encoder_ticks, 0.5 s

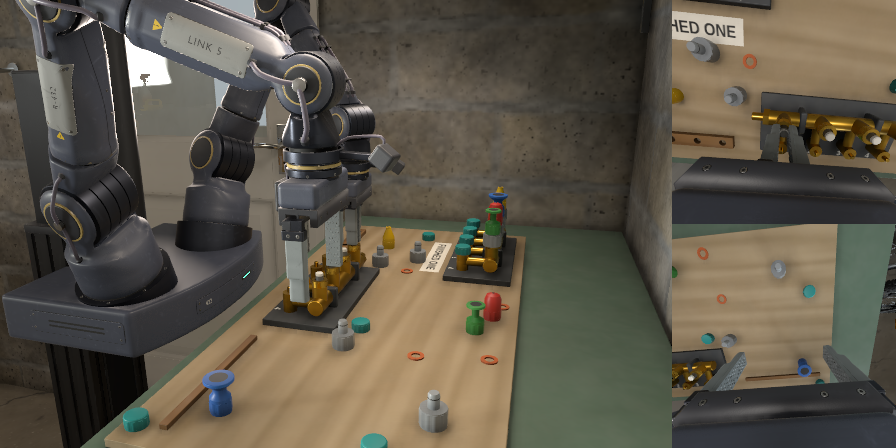R joints 5 21 3 92 -23 68 6, 468 -286 196, 0 0 -100, 1 -100 0, 110. L joints -18 23 -5 120 -26 45 34, 373 151 102, 0 0 -100, 1 -100 0, 11. Torso joints 512. Base. Camera 715 -909 447, -32 91 -27, 94 33 -3
2108,2282,2086,3098,1788,2820,2117,110,1846,2312,1992,3413,1757,2555,2429,11,512,0,0,2048

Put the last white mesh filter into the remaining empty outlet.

2108,2282,2086,3098,1788,2820,2117,110,1847,2314,1992,3412,1757,2554,2428,24,512,0,0,2048
